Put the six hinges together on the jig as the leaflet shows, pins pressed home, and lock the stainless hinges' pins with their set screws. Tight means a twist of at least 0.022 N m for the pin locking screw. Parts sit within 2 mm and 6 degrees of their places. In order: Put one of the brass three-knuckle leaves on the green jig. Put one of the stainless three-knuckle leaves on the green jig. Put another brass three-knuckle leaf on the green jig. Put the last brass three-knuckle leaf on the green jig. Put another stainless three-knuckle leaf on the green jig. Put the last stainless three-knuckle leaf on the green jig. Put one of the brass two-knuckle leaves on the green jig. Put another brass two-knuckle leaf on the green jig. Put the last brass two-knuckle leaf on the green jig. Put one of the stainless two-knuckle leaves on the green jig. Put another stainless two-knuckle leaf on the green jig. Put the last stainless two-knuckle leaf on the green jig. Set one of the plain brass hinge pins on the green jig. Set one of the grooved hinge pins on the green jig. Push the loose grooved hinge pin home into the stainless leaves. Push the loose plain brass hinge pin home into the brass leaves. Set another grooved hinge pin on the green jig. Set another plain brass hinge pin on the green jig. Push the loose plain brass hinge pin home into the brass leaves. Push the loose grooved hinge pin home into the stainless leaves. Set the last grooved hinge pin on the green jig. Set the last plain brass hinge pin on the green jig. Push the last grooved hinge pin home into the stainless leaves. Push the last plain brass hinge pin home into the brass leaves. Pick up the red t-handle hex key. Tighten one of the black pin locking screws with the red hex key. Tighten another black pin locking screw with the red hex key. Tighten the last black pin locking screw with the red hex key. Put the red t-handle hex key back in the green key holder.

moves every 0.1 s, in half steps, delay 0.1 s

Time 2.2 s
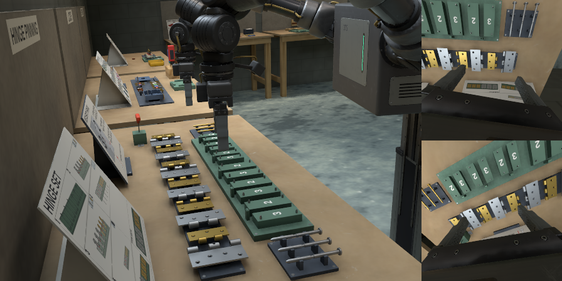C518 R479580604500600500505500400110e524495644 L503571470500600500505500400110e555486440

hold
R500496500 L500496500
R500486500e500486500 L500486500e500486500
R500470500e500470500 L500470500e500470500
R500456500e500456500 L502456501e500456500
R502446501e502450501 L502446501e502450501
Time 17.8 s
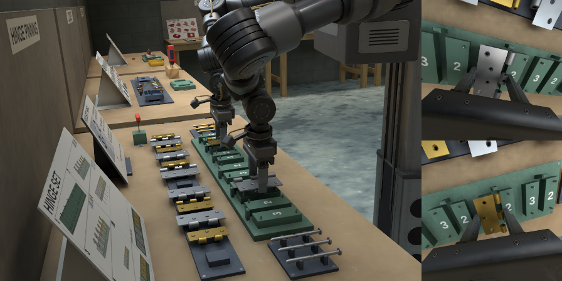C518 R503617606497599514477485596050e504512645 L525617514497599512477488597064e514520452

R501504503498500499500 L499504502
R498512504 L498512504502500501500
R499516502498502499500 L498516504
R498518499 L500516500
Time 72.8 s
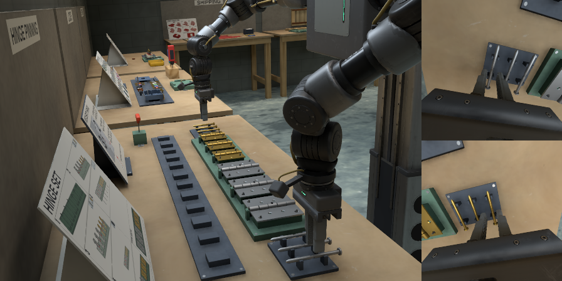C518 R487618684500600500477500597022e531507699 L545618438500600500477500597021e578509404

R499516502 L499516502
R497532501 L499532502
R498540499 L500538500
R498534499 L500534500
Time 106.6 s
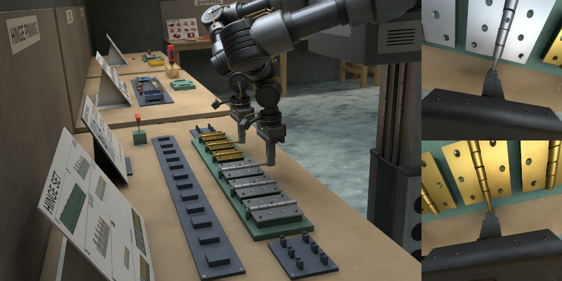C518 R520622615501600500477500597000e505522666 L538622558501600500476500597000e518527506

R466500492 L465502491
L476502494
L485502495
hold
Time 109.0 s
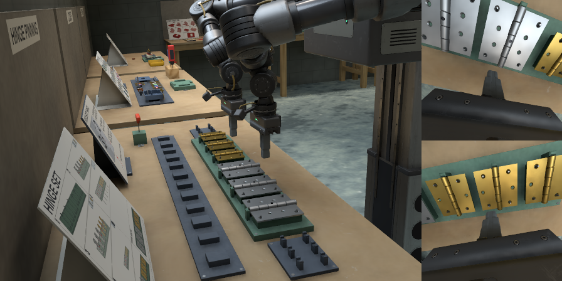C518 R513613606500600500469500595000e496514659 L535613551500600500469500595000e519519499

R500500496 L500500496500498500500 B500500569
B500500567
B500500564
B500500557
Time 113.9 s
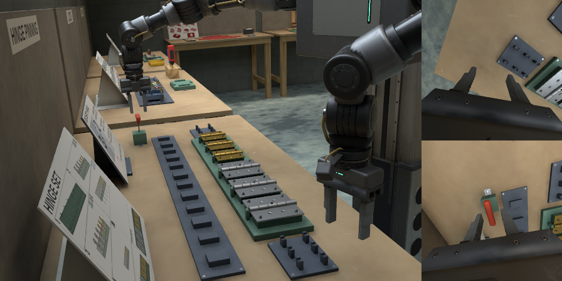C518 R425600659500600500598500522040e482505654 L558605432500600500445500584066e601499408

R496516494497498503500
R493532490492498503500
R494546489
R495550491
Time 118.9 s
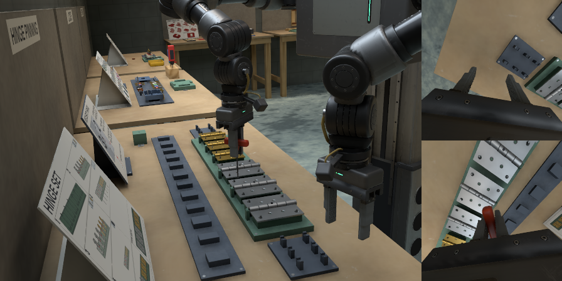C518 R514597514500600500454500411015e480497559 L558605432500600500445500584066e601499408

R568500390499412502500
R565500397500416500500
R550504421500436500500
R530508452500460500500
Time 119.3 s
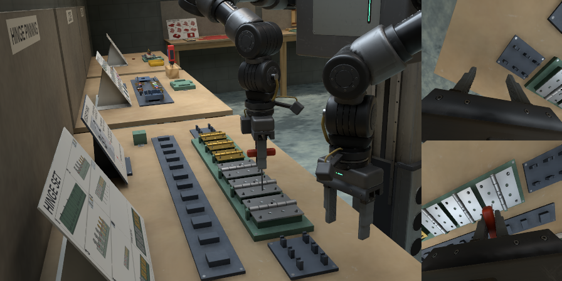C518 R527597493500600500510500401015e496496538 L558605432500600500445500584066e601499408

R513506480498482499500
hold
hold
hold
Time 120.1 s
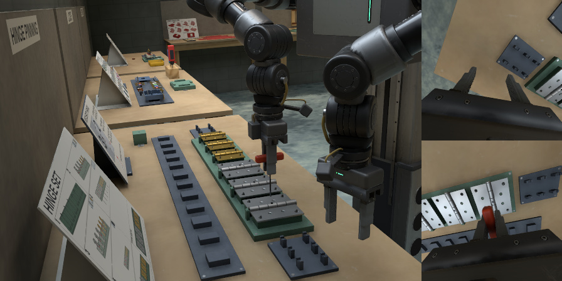C518 R530598489500600500522500403015e501496533 L559605432500600500445500584066e601499408

R503510497500498500500
R501510498500494500500
R500510500500492500500
R500510500500494500500
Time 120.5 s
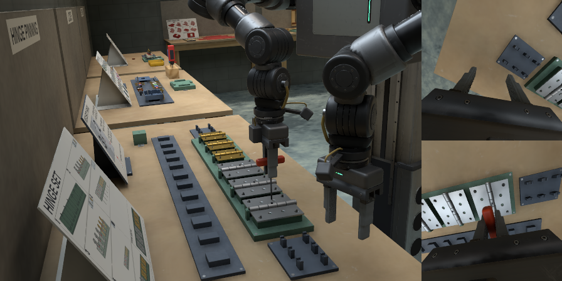C518 R531600489500600500525500403015e502497532 L558605432500600500445500584066e601499408

R502510501500496500500
R502510501500506500500
R502508501500542500500
R500504500500584500500
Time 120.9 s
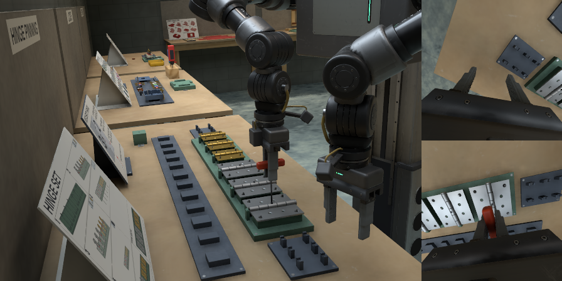C518 R531602489500600500523500403015e503499531 L558605432500600500445500584066e601499408

R500504500500608500500
R500504500500614500500
R500504500497614501500
R500504500497614501500
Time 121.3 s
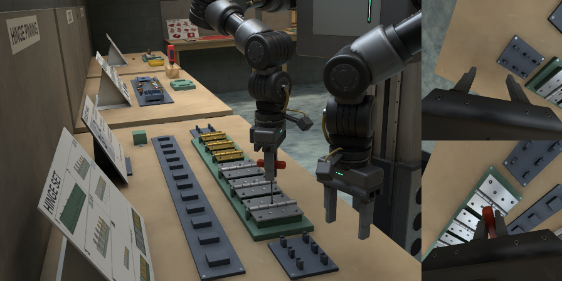C518 R531602489500600501454501411015e501504533 L558605432500600500445500584066e601499408

R500504500499616502500
R500504500500614500500e498520505
R500502500500616500500e499504502
R500500500500614500500e499502502
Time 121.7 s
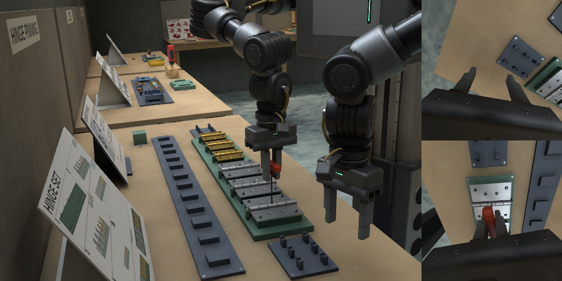C518 R531603489500600500405500470015e500510535 L558605432500600500445500584066e601499408

R500500500500614500500e499498502
R500500500500612500500e499500502
R500500500499614502500e500494500
R498500499499614502500
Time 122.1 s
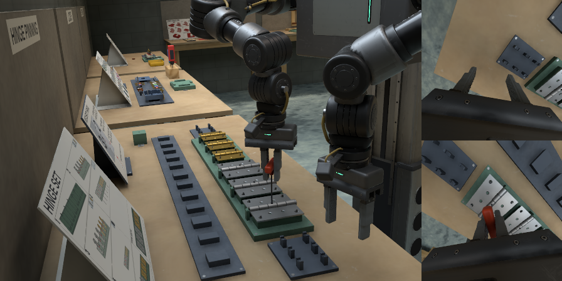C518 R531603489500600500411500546015e500510535 L558605432500600500445500584066e601499408

R498500499499614502500e500496500
R498500499500614500500e500496500
R498500499500614500500e500494500
R498500499499614502500e503500497
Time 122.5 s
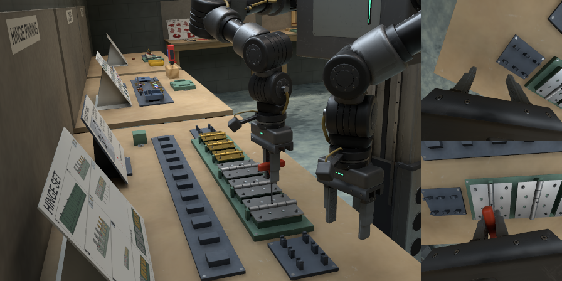C518 R531603488501600500470500595015e500510535 L558605432500600500445500584066e601500408

R498500499499614502500e503500497
R498500499499614502500e503502499
R496500500500614500500e501500498
R496500500500612500500e501504498
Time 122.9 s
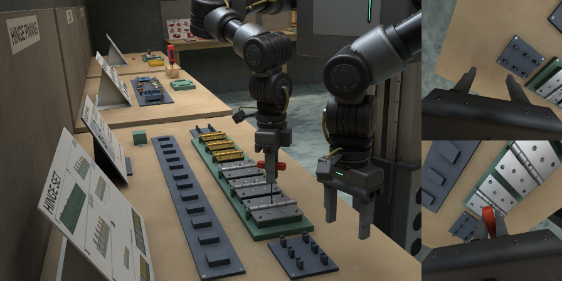C518 R531603488500600500546500589015e500510535 L559605432500600500445500584066e601499408

R497500501500614500500e501500498
R497500501499614502500e500500500
R497500503499614502500e502496496
R497500503502606501500
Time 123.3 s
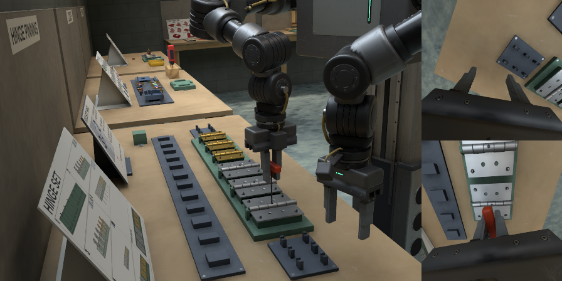C518 R531603488500600499595500531015e500510535 L558605432500600500445500584066e601499408

R497500501502570501500
hold
hold
hold
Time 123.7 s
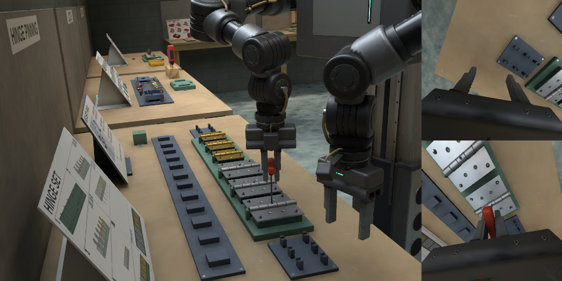C518 R531603488500600500600500490015e500511535 L558605432500600500445500584066e601500408

R498498504499482502500
R498498504499470502500
R497492501502474501500
R497486501502480501500
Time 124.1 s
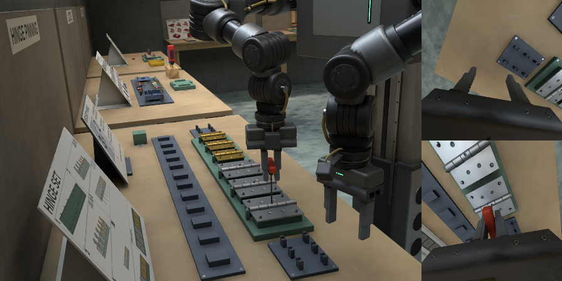C518 R531603488500600499600500502015e500511535 L558605432500600500445500584066e601500408

R499488502502452501500e502472495
R502496501500414500500e507466490
R502500501500390500500
R503498499500386500500
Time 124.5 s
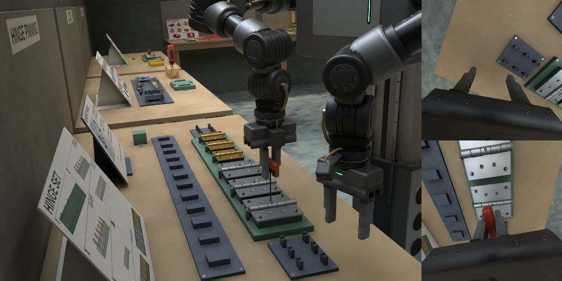C518 R530601488500600500591500542015e500506534 L558605432500600500445500584066e601500408

R502500501500384500500
R502498501500384500500
R502500501500384500500e512464488
R502500501500386500500
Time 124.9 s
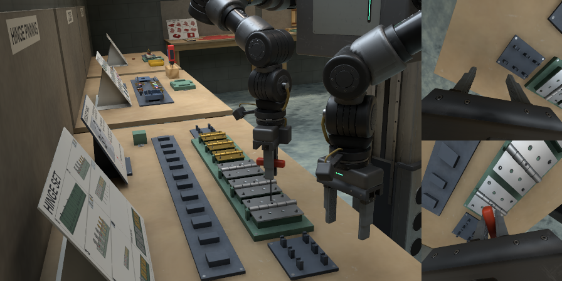C518 R531601488500600500533500594015e502501532 L558605432500600500445500584066e601499408

R500498500500384500500e504484495
R499498502500384500500e497500503
R499500502500384500500e499504502
R499500502500384500500e499506502
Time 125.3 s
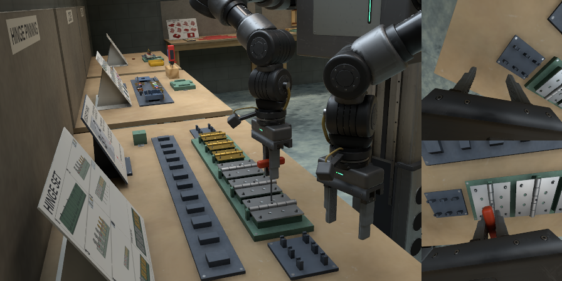C518 R531601488500600500456500590015e503497531 L559605432500600500445500584066e601499408

R500498500500384500500
R501500503500386500500e503496499
R501500503500384500500e503496499
R500500500500392500500e497508503
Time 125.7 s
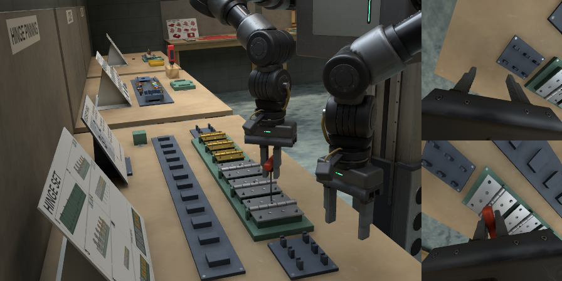C518 R531601489500600500405500531015e504496531 L558605432500600500445500584066e601500408

R498502499500430500500
R499504502500472500500
R499508502
R502510501500508500500
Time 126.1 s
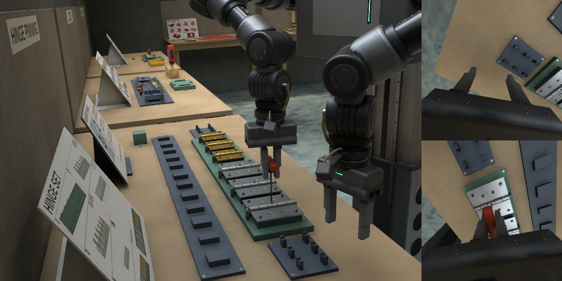C518 R531602489500600500400500491015e503497531 L558605432500600500445500584066e601500408

R500506500500542500500
R503504499500580500500
R501504498498602499500
R501504498498608499500
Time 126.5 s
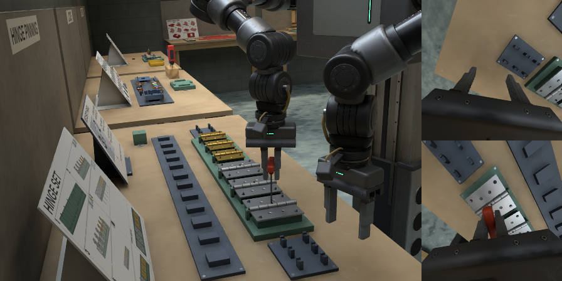C518 R531602489499600500403499526015e503500532 L559605432500600500445500584066e601500408

R500504500498608499500
R498502499500608500500e495522507
R498502499500608500500
R498500499500608500500
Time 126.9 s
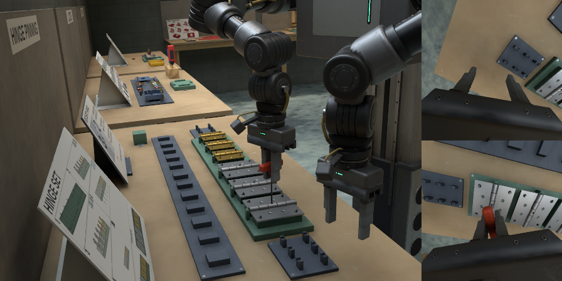C518 R531603488501600500446501584015e501506534 L558605432500600500445500584066e601500408

R498500499499608502500e498522505
R498500499500608500500e503506497
R497500501500608500500
R497500501500606500500e501500498
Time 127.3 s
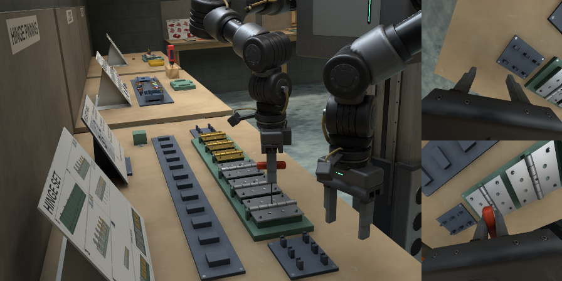C518 R531603488501600500518500598015e500510535 L558605432500600500445500584066e601500408

R497500501501606503500e504498495
R497500501502606501500e505496493
R497500501502608501500e503498497
R497500503500608500500e502498496
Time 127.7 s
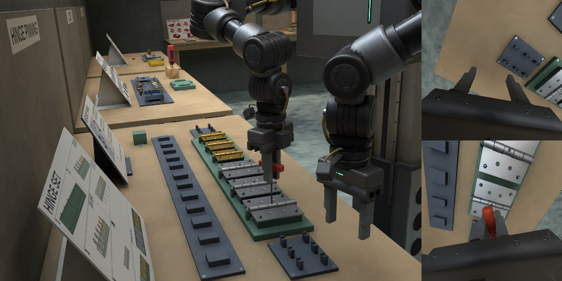C518 R531603488500600500579500561015e500510535 L559605432500600500445500584066e601499408

R497500503499606502500e501498498
R497500503499598502500
R497500501502550501500
R497498501502498501500
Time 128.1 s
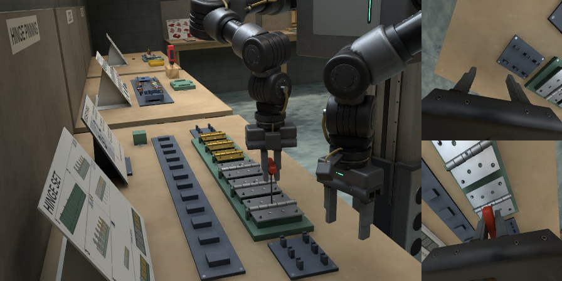C518 R531603488500600499600500497015e500511535 L559605432500600500445500584066e601499408

R499492502502480501500
R499486502499482502500
R499488502499452502500
R500494500500412500500e503468493
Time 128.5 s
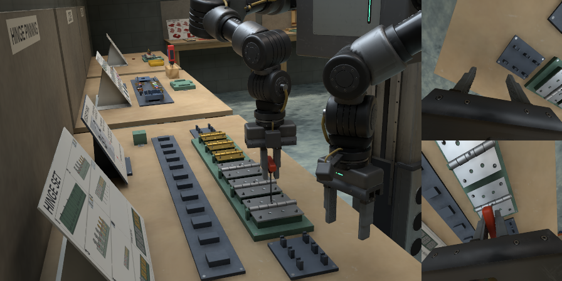C518 R531601488500600500600500509015e500510535 L558605432500600500445500584066e601499408

R502500501502388501500
R503500499502382501500
R503498499500382500500
R502498501501384498500
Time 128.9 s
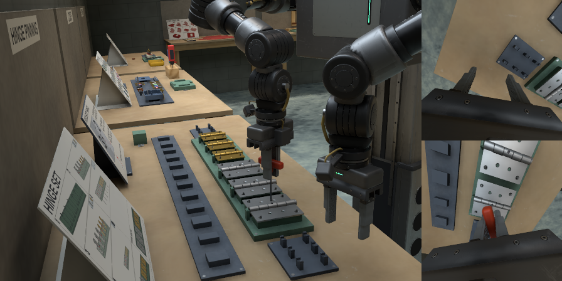C518 R531601488500600500566500575015e501504533 L558605432500600500445500584066e601500408

R499498502500382500500
R501500503500382500500
R499500502500382500500
R502500501500380500500e504484495
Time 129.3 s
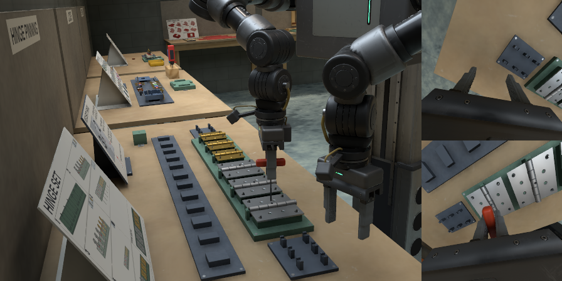C518 R531601488500600500492500600015e503498531 L558605432500600500445500584066e601500408

R500498500500382500500e498496499
R501500503500382500500e497500501
R499500502500382500500e495504502
R499500502500382500500e497500501
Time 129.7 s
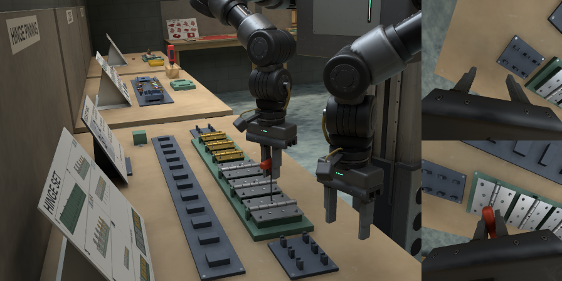C518 R531601489500600500422500562015e504497531 L558605432500600500445500584066e601499408

R500498500500382500500e497500501
R499500502500384500500e502500501
R499500502500384500500e502500501
R499500502500382500500e502502501
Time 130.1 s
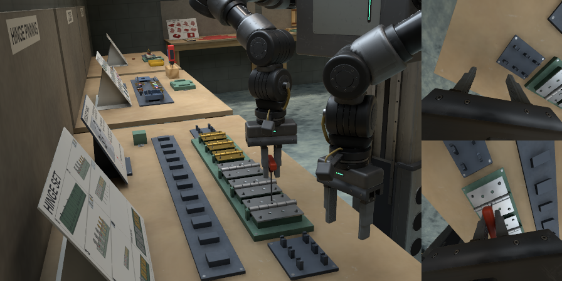C518 R531601489500600500401500486015e503497531 L558605432500600500445500584066e601499408

R500500500500382500500e500500500
R500498500500382500500e499504502
R499498502500382500500e499500502
R499500502502382501500e501498498
